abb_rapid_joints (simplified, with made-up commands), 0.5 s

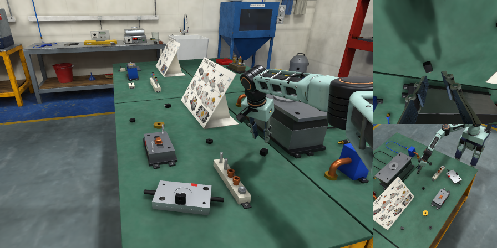R joints 40 92 82 49 -110 72 70, 742 -291 88, 24 -35 -90, 83 55 0, 37. Torso joints 430. Base. Camera -19 217 552, 87 -23 -43, -26 -97 0
MoveAbsJ [40.3,92.4,82.1,48.6,-110.4,72.3,69.9], v10, fine, tool0;
g_MoveTo 37.4;
Set_torso [429.8];
Set_base [0.0,0.0,0.0];

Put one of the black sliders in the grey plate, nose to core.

MoveAbsJ [41.4,93.4,81.0,47.2,-110.1,70.2,68.7], v60, fine, tool0;
